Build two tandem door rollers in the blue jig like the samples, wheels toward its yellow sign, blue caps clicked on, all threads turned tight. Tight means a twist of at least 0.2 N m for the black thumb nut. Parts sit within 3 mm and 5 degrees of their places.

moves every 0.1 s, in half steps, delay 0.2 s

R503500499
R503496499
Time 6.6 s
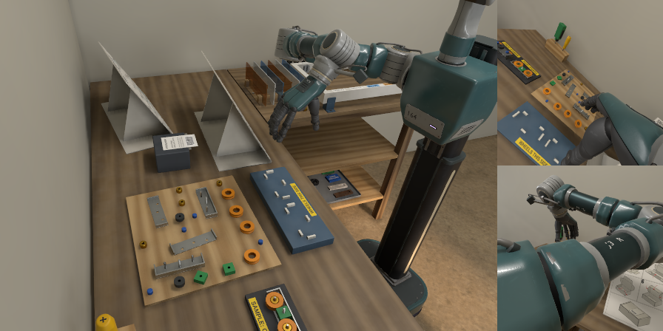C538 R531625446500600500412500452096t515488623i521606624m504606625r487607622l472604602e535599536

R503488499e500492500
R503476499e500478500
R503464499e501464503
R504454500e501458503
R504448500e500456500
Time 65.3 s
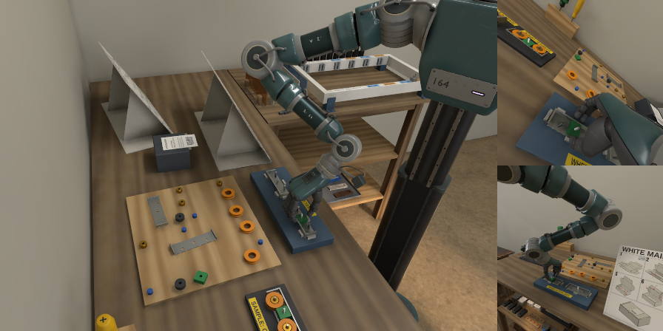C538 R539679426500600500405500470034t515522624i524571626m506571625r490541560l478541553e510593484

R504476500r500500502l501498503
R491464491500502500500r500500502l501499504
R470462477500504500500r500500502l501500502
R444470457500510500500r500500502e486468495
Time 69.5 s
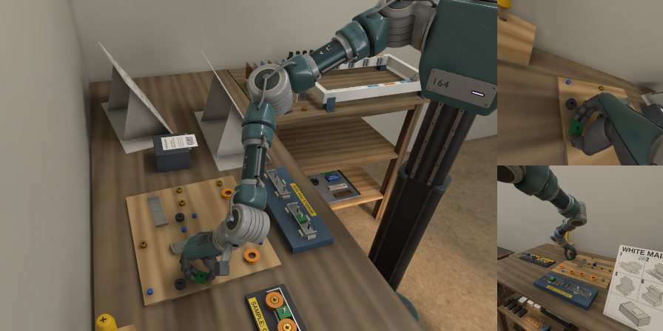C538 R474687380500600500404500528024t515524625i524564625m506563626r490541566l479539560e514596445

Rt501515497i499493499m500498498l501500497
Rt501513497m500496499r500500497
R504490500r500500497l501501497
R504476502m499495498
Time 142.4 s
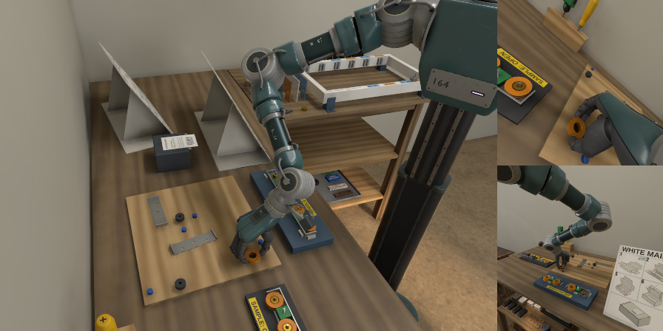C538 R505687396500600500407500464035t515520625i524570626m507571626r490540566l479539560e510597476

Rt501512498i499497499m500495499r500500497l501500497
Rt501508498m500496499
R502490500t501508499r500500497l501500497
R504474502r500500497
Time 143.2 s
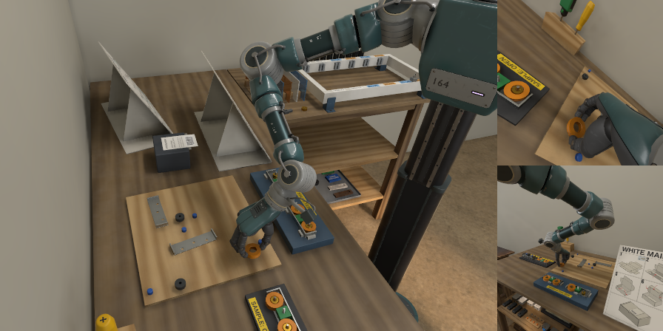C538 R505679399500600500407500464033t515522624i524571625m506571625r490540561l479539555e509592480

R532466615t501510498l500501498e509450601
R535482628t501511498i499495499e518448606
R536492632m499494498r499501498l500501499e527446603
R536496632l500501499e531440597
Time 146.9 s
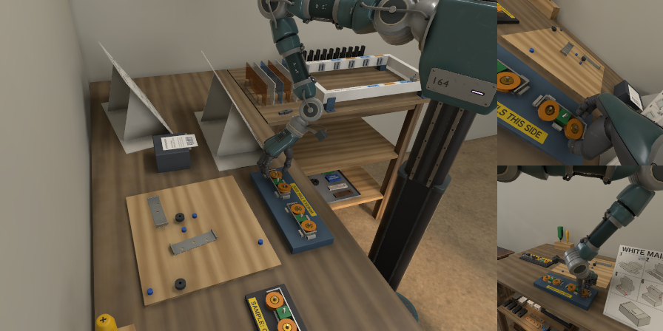C538 R524680474500600500407500464046t515516624i524577625m506578625r490541562l478540556e521564523

R507462485r500500502
R518460457
R524472436r500500502l500500501
R527488428r500499501
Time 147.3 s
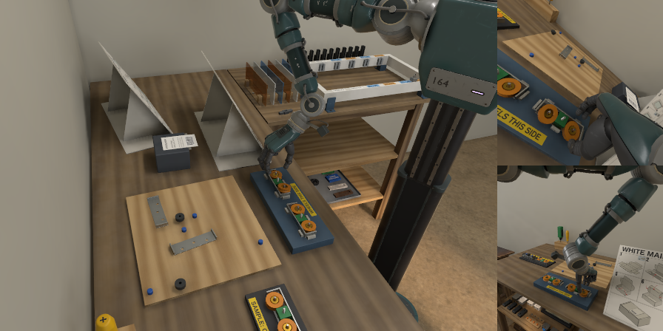C538 R526673471500600500407500464046t515516624i524577625m506578625r490541565l478540558e522561524

R522504440
R516514459l501499501
R508514479
hold
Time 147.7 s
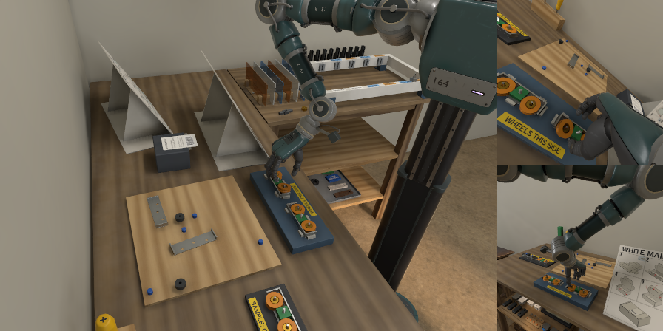C538 R530673459500600500407500464046t515516624i524577625m506578625r490540566l478540559e519570519

hold
R504500500
hold
Rt500506500i500495500m501495500
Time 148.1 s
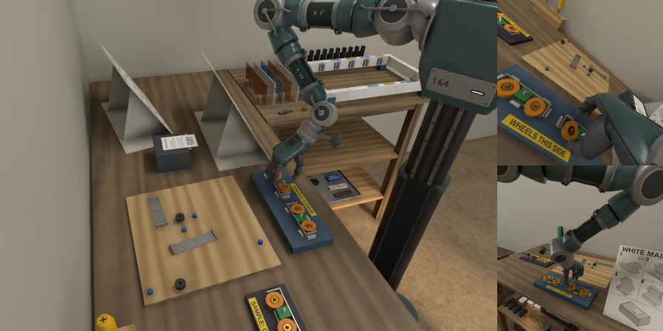C538 R530674458500600500407500464046t515516624i524577625m506578625r490540566l479539559e519571518

Rt500511500i500489500m501489500
Rt500512500i500488500m500489500
Rt500511500i500490500m500489500
Rt500503499i500498499m500499499
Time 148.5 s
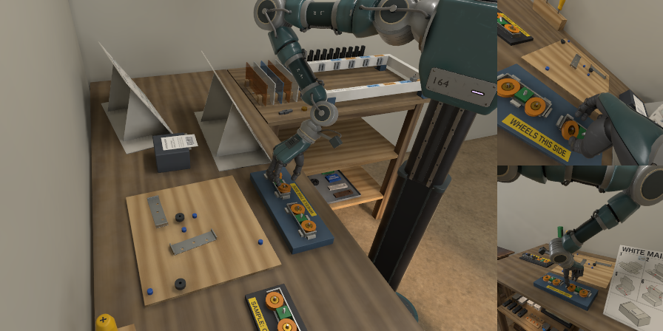C538 R530674458500600500407500464025t515527624i524566625m506568625r490540566l479539559e519572518

Rt500499500i500498500m500499500
Rt500499500
Rt500504499i500497500m500497500
Rt500501500i500499500m500499500
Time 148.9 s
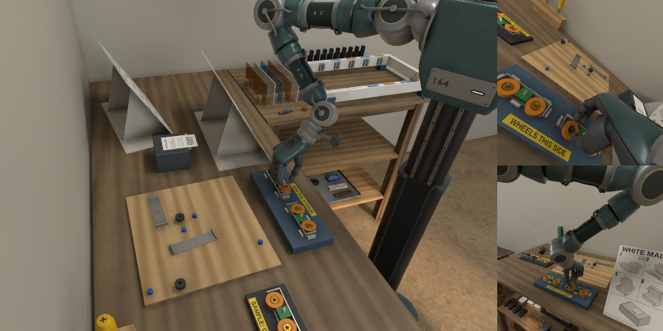C538 R530674458500600500407500464022t515528624i524564625m506566625r490540566l479539559e519572518

Rt500501500i500499500
Rt500504499i499498499m500499499r500501499l500500499
Rt500499500i500501500m500501500r500501500l500500501
Rt500503500i500498500m500498500l500500499
Rt501506499i500497500m500497500r500500497l500501498
Rt501509498i499495499m500495499l501500497
Rt500498501i500502501m500499501r500500501l500500501
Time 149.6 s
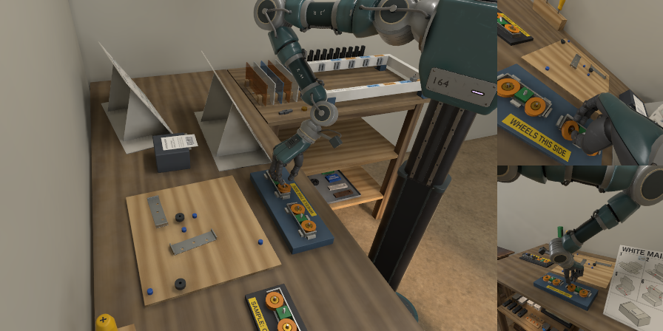C538 R530674458500600500407500464014t515533624i524561625m506563625r490541565l479539559e519572518

R502504500i500503501m500501501r500500502l500500502
R502512500t499494502l500500502
R502516500r500500501
R502516500
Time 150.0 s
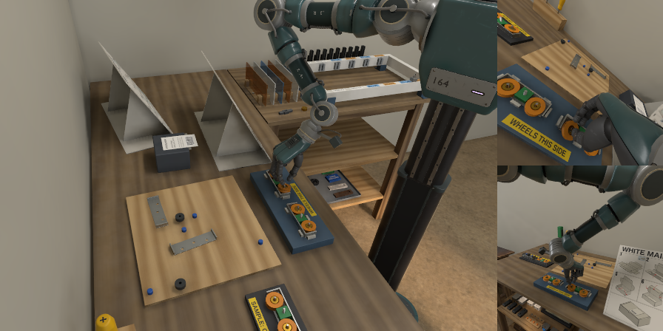C538 R530675458500600500407500464014t515532624i523562626m506562625r490541565l479539559e518572518

R502512500
R502510500
R502508500
R502508500
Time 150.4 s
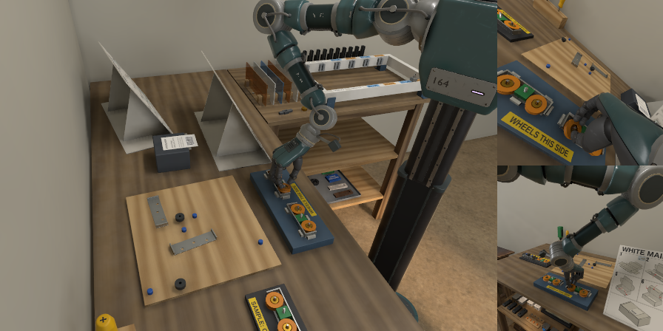C538 R530678458500600500407500464016t515531625i523562626m506562625r490540566l479539559e518574517

R502508498
R502506498
hold
hold
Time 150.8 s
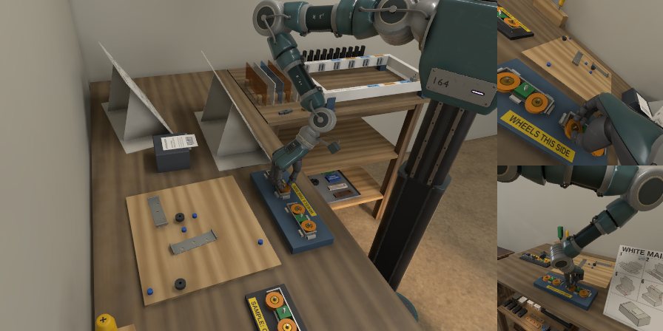C538 R530679458500600500407500464016t515531625i523562626m506562625r490540566l479539559e518576516

R502490500i501501500
R504480500
R502472500
R502474498
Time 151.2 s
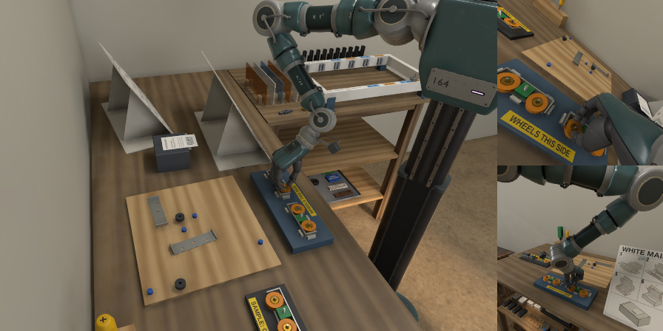C538 R530678458500600500407500464016t515531625i524562626m506562625r490540566l479539559e518574517

R502484498
hold
R502498500
hold
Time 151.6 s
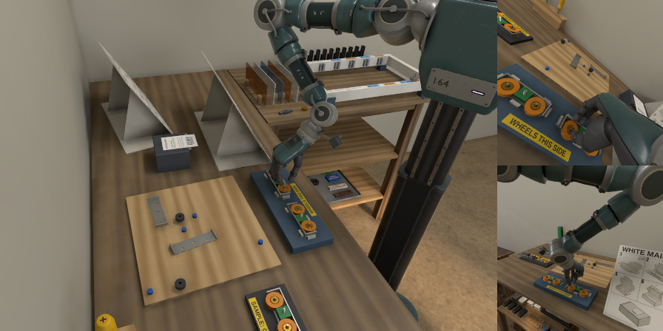C538 R530674458500600500407500464016t515531625i524563626m506562625r490540566l479539559e519572518

hold
Rt500495501i499506502m500497498
Rt500483502i499518502m499486485
Rt500472502i494533501m499480467
Rt500463498i495534498m499487459
Rt500472496i493525496m500494468
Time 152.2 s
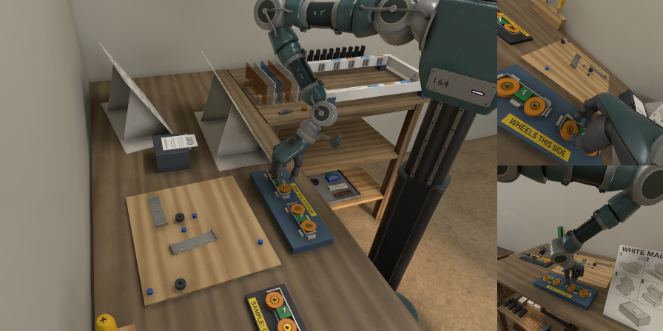C538 R530674458500600500407500464040t515511627i521588628m505545602r490540566l479539559e519572519

Rt500483496i495512496m501499484
Ri497505498m501499494
Rm501501495
hold
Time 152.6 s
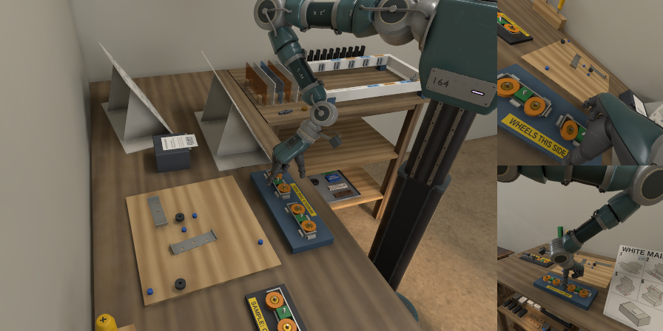C538 R530674458500600500407500464070t515488623i515605624m506542577r490540566l479539559e519572519

Rt500504501i499494502
R490500495t500511502i499489502
R475500492t500515501i500489502
R453500488t500513497i500488498
